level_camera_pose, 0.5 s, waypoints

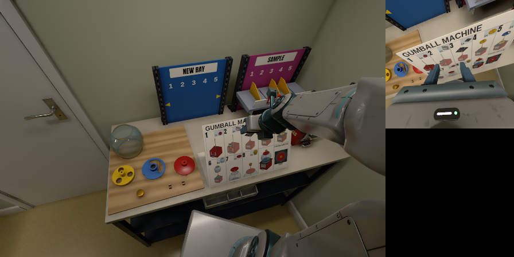R 212 472 400, -9 88 47, 100 9 4, 50. Base. Head 15 49. Camera 766, 0 75 66, 100 0 0
R553618350491588547600509504050 B500500500 E500500

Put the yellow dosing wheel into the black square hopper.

R505631342470587539593517534050
